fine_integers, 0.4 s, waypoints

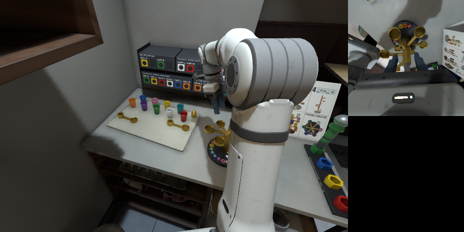R 515 -108 231, -25 -26 -93, 71 -70 0, 44. Base. Head -6 39. Camera 9 141 621, 77 -8 -63, -11 -99 0
51487,-10771,23058,27226,11431,-5135,4417,0,0,0,-1085,6849

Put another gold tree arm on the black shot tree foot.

60976,90,18083,24469,16883,-3342,4417,-12,-1,-2,-1090,6849
